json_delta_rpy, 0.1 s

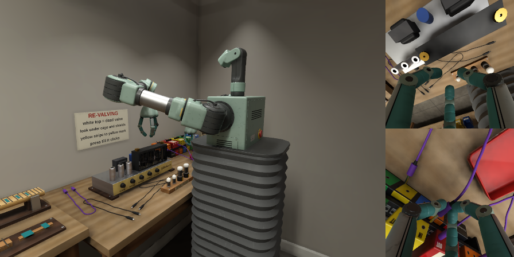R 543 -388 88, 5 1 -100, -22 98 0, 7, tips 0 -15 145, 8 8 143, -3 8 142. L 455 122 265, 0 0 -100, 4 -100 0, 31, tips 0 24 147, 20 -12 146, -20 -12 146. Base. Camera -317 886 482, 54 -82 -17, -84 -55 1

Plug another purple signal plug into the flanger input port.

{"right": {"grip": 0.13}}
